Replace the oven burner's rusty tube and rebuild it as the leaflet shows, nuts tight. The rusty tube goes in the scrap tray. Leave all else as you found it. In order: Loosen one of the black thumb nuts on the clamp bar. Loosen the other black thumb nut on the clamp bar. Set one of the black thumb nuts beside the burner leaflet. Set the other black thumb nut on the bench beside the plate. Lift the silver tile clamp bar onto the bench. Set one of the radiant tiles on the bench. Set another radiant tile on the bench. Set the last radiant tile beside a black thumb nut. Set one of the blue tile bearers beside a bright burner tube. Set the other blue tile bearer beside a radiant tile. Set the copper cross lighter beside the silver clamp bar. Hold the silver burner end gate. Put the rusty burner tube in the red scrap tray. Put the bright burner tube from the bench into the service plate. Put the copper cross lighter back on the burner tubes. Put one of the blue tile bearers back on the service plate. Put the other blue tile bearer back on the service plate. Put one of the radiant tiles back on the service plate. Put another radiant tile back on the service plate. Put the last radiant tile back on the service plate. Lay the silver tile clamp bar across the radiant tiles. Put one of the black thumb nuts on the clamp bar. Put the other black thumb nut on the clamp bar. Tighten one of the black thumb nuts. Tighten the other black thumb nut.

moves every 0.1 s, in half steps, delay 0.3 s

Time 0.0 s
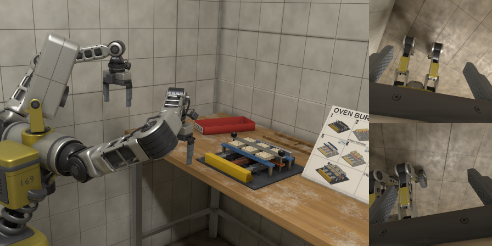C517 R496623542500600500583500444110e486580472 L436594611500600500583500444110e366557609

hold
R500496500 L500496500
R500488500e500488500 L500488500e500488500
R500476500e500476500 L500476500e500474500
R500466500e500466500 L500466500e500464502
R500458500e500458500 L500458500e500460500
R500450500e498454502 L500450500e502458498
R500450500e498454502 L500450500e503458496
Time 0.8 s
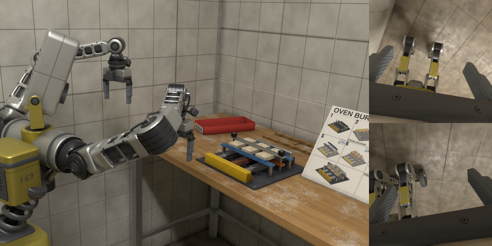C517 R496618542500600500583500444110e486575472 L436588611500600500583500444110e366552609

R500456500e500458500 L500456500e500458498
R500460500e500460500 L500460500e500460500
R500462500e500460500 L500460500e500460500
R500460500e500460500 L500460500e500460500
R500462500e500460500 L500462500e500460502
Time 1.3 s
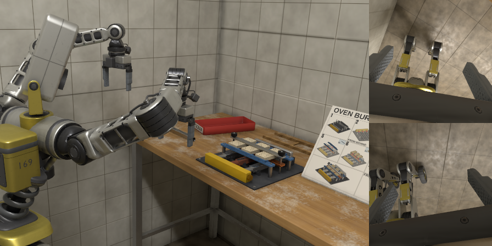C517 R496605542500600500583500444110e486563472 L436575611500600500583500444110e367540608

R500462500e500460500 L500462500e500460502
R500460500e500460500 L500460500e500460500
R500460500e500460500 L500460500e500460500
R500458500e500460500 L500460500e500460500
R500462500e500460500 L500462500e500460500
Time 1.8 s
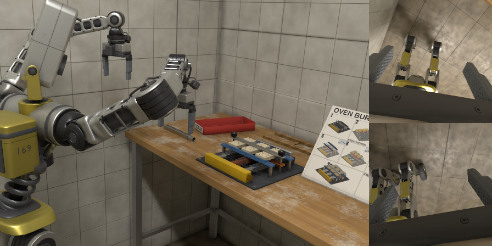C517 R496594542500600500583500444110e486551472 L436564611500600500583500444110e366529608

R500462500e500460500 L500460500e500460500
R500460500e500460500 L500460500e500460500
R500460500e502462500 L500462500e500460500
R500468500e502464498 L500468500e498460502
R500478500e504472499 L500478500e495466503
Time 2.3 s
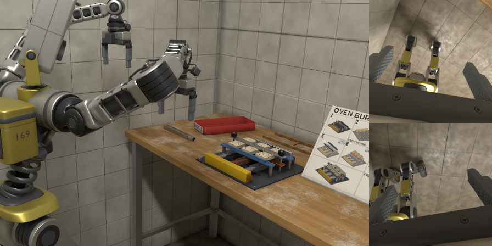C517 R496583542500600500583500444110e486540472 L436553611500600500583500444110e366518608

Re502486498 L500490500e497482504
hold
hold
hold
hold
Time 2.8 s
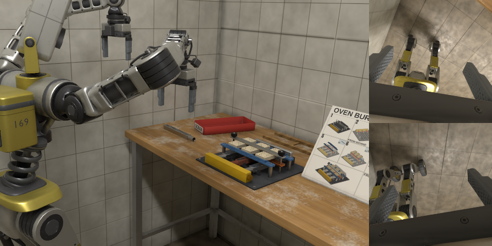C517 R496578542500600500583500444110e486534472 L436548611500600500583500444110e366511609

R500498500
B500500497
B500500490
B500500482
B500500473
R500500498 B500500465
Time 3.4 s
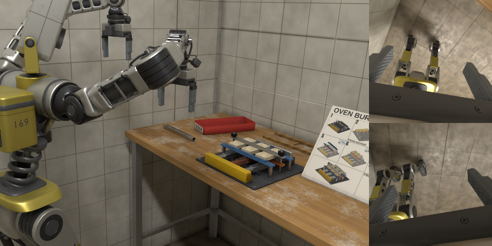C517 R496578540500600500581500442110e485534470 L437548610500600500581500442110e367511609

B500500457
L502498498 B500500450
B500500443
B500500437
B500500432
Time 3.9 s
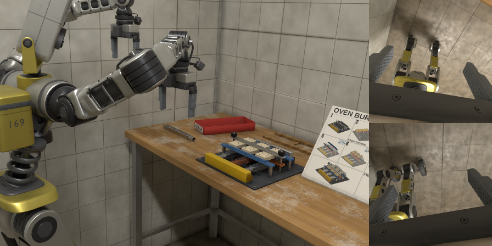C517 R496578520500600500571500430110e476534455 L450548599500600500571500430110e379511609

R500500498 B500500428
B500500425
B500500423
B500500421
B500500420
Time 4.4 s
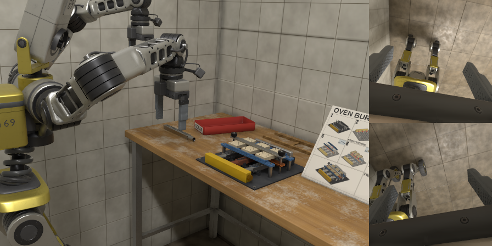C517 R491578492500600500552500415110e453535431 L465548579500600500552500415110e401511606

B500500421
B500500422
L500500500 B500500424
B500500427
B500500432
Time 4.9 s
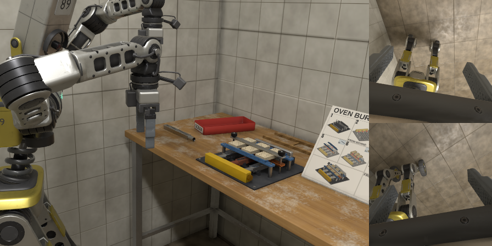C517 R474578459500600500524500403110e420535413 L476548550500600500524500403110e423511595

B500500437
B500500443
B500500449
R500498502 L500500502 B500500456
B500500464
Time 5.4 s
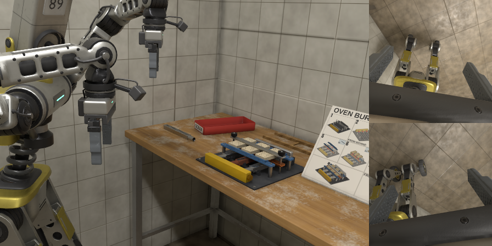C517 R454578437500600500498500400110e389535406 L479548524500600500498500400110e439511582

B500500472
R502500500 B500500480
B500500488
R502500500 L500500502
hold
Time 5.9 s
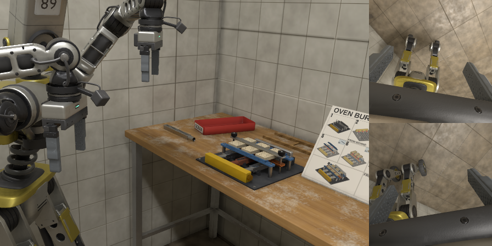C517 R441578428500600500485500401110e373534406 L477548511500600500485500401110e445511573

hold
hold
R500500500
hold
hold
hold
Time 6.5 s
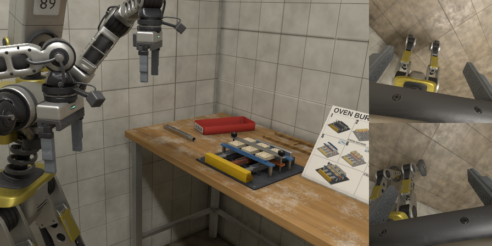C517 R441578427500600500484500401110e373534406 L477548511500600500484500401110e446511573

L502502498
L505504495498500498500
L510504489495502493500
L515506484493504491500
L519508481492504489500
L524510475488504486500
L529510470486506484500
L530510464485508479500
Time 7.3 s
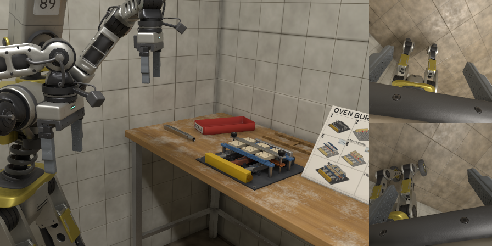C517 R441578427500600500484500401110e373534406 L480549508505600496482497402110e446512573

L531508458483508477500e511510506
L533504455481510477500
L534500451478514474500
L531494444474518472500
L526488437472520469500
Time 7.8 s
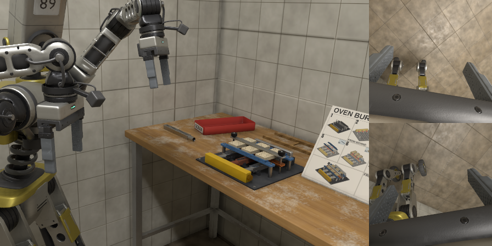C517 R441578427500600500484500401110e373534406 L488552498522596481474487404110e449514574

L523482433471522467500e515514506
L513474429469526467500e517516509
L503466426467530467500e515514508
L491458426465534462500e515514508
L484446431467538454500e514514512
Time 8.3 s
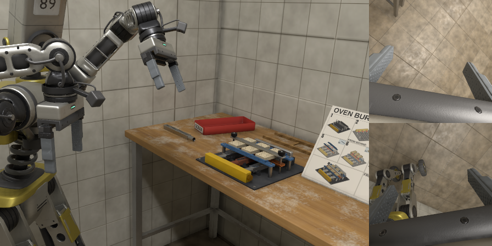C517 R441578427500600500484500401110e373534406 L495549481541578453452475416110e452517576

L490440446475544437500
L501440466490544418500
L503444480502542405500
L492448485507542400500
L478456484508542398500
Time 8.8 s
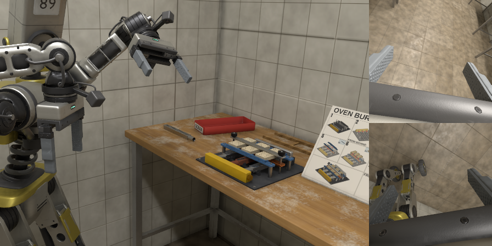C517 R441578427500600500484500401110e373534406 L493535464545540420415489448110e455520579

L466466487508542396500
L451482490511544392500
L440496497511544390500
L433512502509546392500
L428528507509546392500
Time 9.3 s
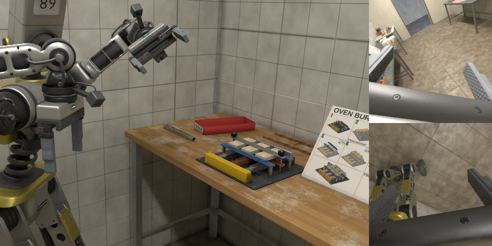C517 R441578427500600500484500401110e373534406 L488523459530507405435574485110e458523583

L425544515507546392500
L425560525506550394500
L434576534508550396500
L441588541507552400500
L450596547507554404500
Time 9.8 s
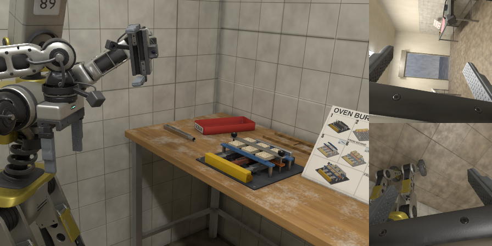C517 R441578427500600500484500401110e373534406 L468531462488505401531595501110e462530588

L463602555506554408500
L474606563508556412500
L487606569511558419500e506518511
L499604571514556425500e508520511
L511600573513556429500e506518511
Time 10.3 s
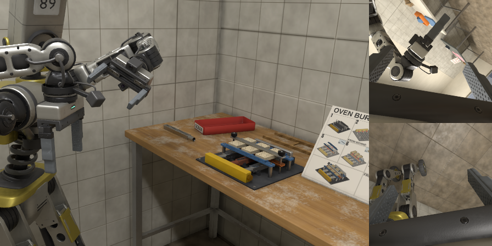C517 R441578427500600500484500401110e373534406 L454557475459537417590533470110e464535592

L519592576514556435500e504516511
L527582575517554442500e504514511
L533574574518550446500e505514509
L538566571519548452500e503512509
L540554567521544459500e503512507
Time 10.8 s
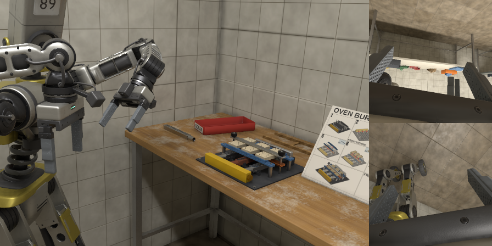C517 R441578427500600500484500401110e373534406 L456584496460575447565482426110e466540596

L541546563522540463500e503510507
L539538559521538467500e503512507
L538530552518534472500e501510506
L535524548518528476500e501508506
L532518541518524478500e501504504
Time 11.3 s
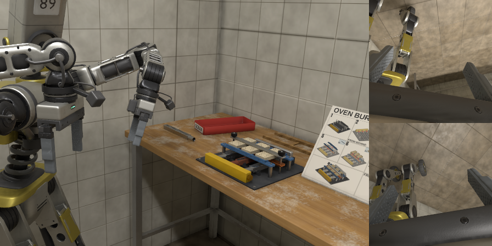C517 R441578427500600500484500401110e373534406 L467600515479595477518480404110e467544599

L527512535515520482500e501506504
L522510528512516488500
L517508523509512491500
L512504516507510493500
L507502509505506495500
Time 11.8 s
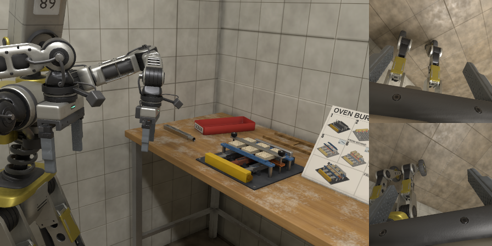C517 R441578427500600500484500401110e373534406 L476605526496600495491495401110e467546600

hold
hold
hold
hold
R504504499500498498500
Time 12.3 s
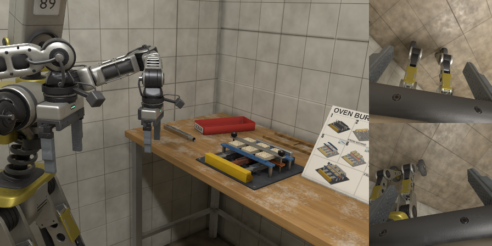C517 R441578427500600500484500401110e373534406 L478606529500600500484500401110e467545601

R509510495501498494500
R511516494501496492500e493512495
R515520492504492488500e490512496
R522524491502490486500e491518493
R528528492503490482500e494526489
R532532491503486480500e492532487
R535536493503484478500e492536487
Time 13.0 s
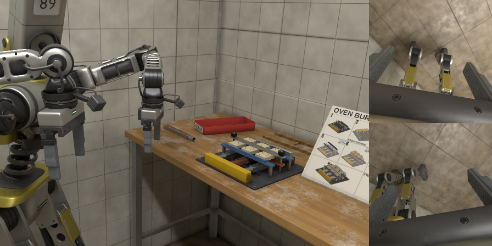C517 R444582426508600502489503401110e371538404 L478606529500600500484500401110e467546600

R541538498502480474500e492536489
R546540503501476470500e494544487
R551540510499474467500e498550486
R558536519498470463500e502554486
R565528526496468459500e504552488
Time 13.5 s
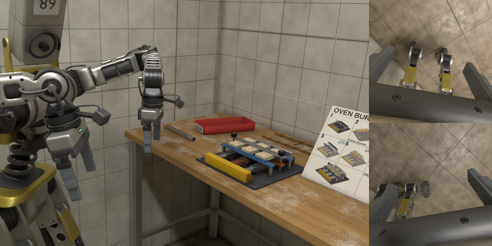C517 R454591424528596507506506400110e369548401 L478606529500600500484500401110e467545600

R574516530493468452500e510554489
R582500535488466444500e514556490
R588478544484464435500
R586460556480462430500
R576446574477460428500e533546497 Le500502500
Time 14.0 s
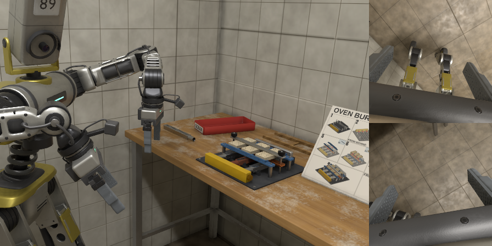C517 R472599431560578517536493407110e372564398 L478606529500600500484500401110e467545600

R562430595475456423500e541542498
R541416618474450419500e546534501
R516412630472448417500e550530504
R494410629472450417500e554522506
R473414619472452419500
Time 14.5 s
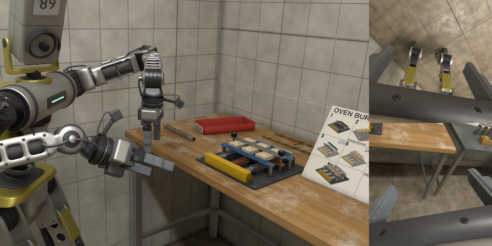C517 R492585452588530536547444432110e382576397 L478606529500600500484500401110e467546600

R459422607471454423500
R447438595471454427500e543496507
R438460588466454432500
R431486582461454437500
R426508576459454439500
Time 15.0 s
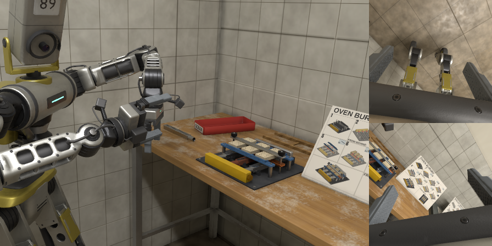C517 R487561485566483573510405469110e396578399 L478606529500600500484500401110e467546600

R425532567454452444500
R429554552449452450500
R438572535447454453500
R449584516444458457500
R460592498441460463500
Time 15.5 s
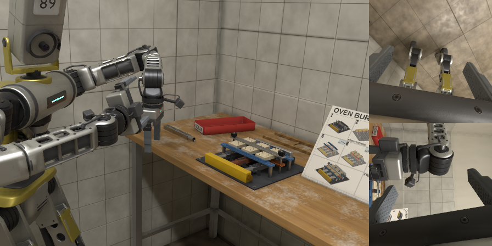C517 R467563506517494598460408501110e408572402 L478606529500600500484500401110e467546600

R473592480438464466500
R487588464438468470500e524460514
R498582449439472472500e522460516
R509572439439476474500e520464515
R517560430441480479500e518466515
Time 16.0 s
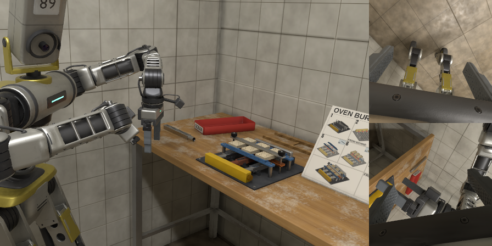C517 R456587506487548587425438523110e415564405 L478606529500600500484500401110e467546600

R521548426444484481500e514466514
R525534427448488482500e510470512
R527522429454490485500e508472511
R527514433457492487500e506470511
R523508441461496488500
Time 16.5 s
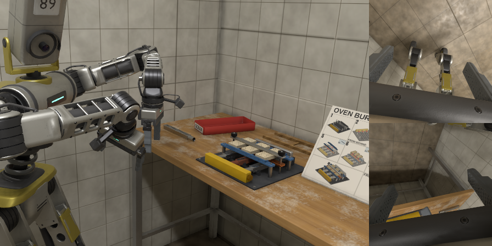C517 R460604488488589545409472532110e419555409 L478606529500600500484500401110e467546600

R520502448467498489500
R517498456473498492500
R515496466479498495500
R510496477486498496500
R506498487492500497500
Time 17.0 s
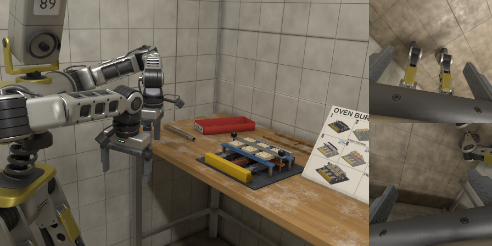C517 R466607471497600510406494533110e420549411 L478606529500600500484500401110e467546600

hold
R500500500
hold
hold
B502500502
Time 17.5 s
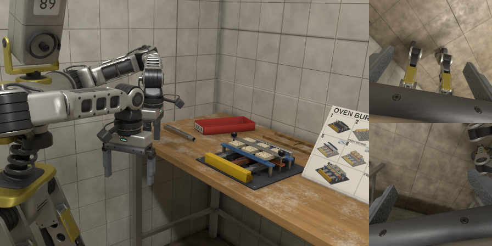C517 R468606466500600500406500533110e421548412 L478606529500600500484500401110e467546600

B507500507
B515500515
B524501523
B533501531
B540501539
B547502545
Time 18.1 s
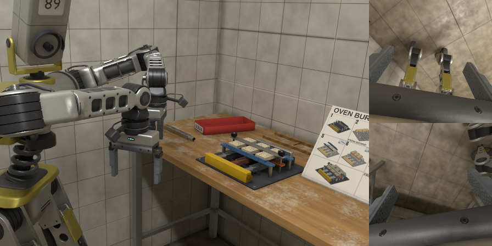C517 R479606470500600500404500528110e432548413 L486606534500600500490500401110e470546603

R502500502 L502500502 B552502551
B557503556
B562504560
B565504563
B567504565
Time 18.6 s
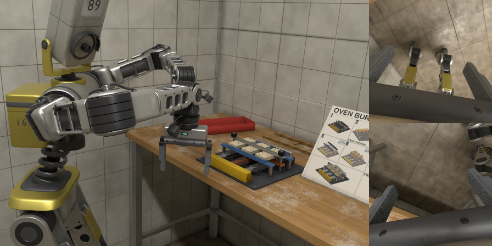C517 R513606486500600500401500511110e479548423 L508606550500600500507500400110e482546617

B568504567
B568504567
B566504565
B564504563
B561504560
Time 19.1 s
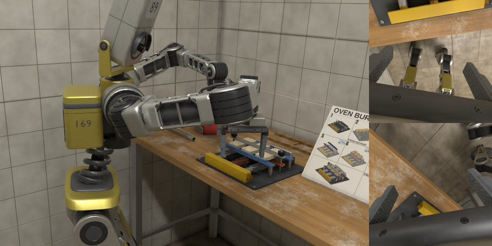C517 R560606525500600500401500483110e540548451 L538606585500600500534500406110e493546639

B557503555
B552502550
B546502545
B539502538
B531501531
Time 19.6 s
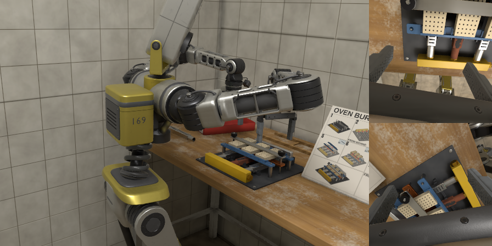C517 R587606559500600500407500464110e586548487 L553606614500600500552500415110e499546661

B523500523
B515500515
R501500496 L501500496 B507500507
hold
hold
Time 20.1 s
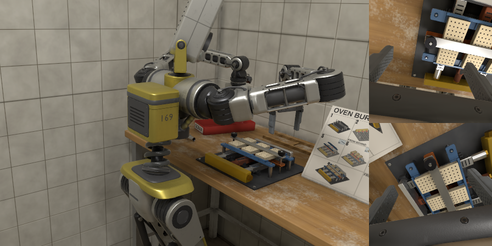C517 R598606580500600500411500454110e605548508 L559606631500600500561500421110e499546672

hold
L500500502
hold
hold
R497510493 L499512494
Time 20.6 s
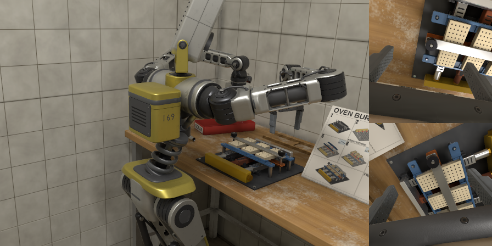C517 R598606580500600500411500454110e605548508 L559606631500600500561500421110e499546672

R496524487500500500460 L498526490500500500460
R498544490500500500460 L500544490500500500460
R499556496500500500460 L499556494500500500460
R500550498500500500470 L500550498500500500470
R500536498 L500534500
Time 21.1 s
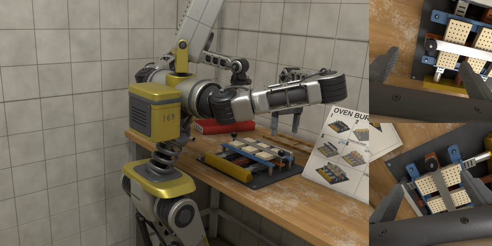C517 R598612579500600500411500454070e606551507 L559612629500600500561500421070e501548672

R500518500 L500516500
hold
R500500500
L500500500
R500502500 L500504500
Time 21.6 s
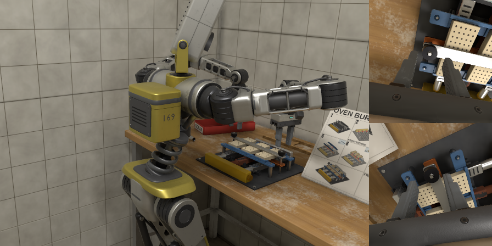C517 R598620578500600500411500454040e607554508 L559620629500600500561500421040e502552672

R498518500 L498520498
R496534499 L496534497
R496538499 L496538499
R498534500 L498534500
R500524500 L500524500
R502512500 L502512500
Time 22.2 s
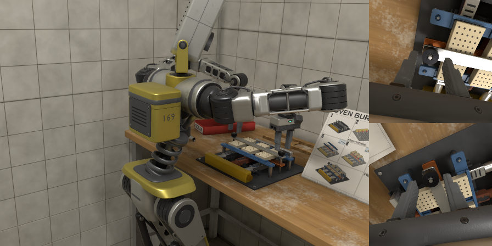C517 R597626578500600500411500454040e607557508 L558626629500600500561500421040e503555673

R500504500 L500504500
hold
R500500500500500500460 L500500500498500500460
R500500500 L500500500
hold
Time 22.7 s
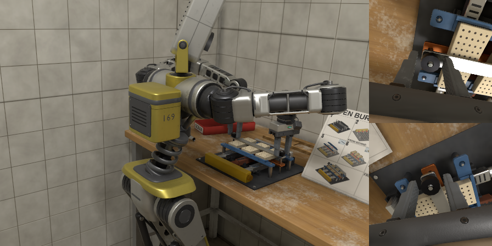C517 R597629578500600500411500454040e608558509 L558630629500600500561500421040e503557673

hold
R500500500498492500500e500490502 L500500500500492500500
R500500500498454500500 L500500500500454500500e503490496
R500500500500412500500 L500500500500414500500
R500500500500396500500 L500500500500396500500
